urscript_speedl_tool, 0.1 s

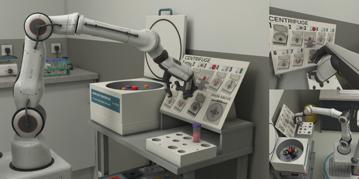R 186 307 1499, 0 93 36, 100 2 -5, 45, tips 21 33 177, 34 99 178, 9 99 178, -14 57 94, -30 55 85. Base. Camera 531, 0 19 98, 100 0 0

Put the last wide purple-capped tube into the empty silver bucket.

speedl(in_tool([-0.186, 0.130, -0.046, -0.07, -0.01, 0.16]), a=5)
rq_move(172)
set_thumb([0.000, 0.000, 0.000])
set_index([0.000, 0.000, 0.000])
set_middle([0.000, 0.000, 0.000])
set_ring([0.000, 0.000, 0.000])
set_little([0.000, 0.000, 0.000])
set_base([0.000, 0.000, 0.00])
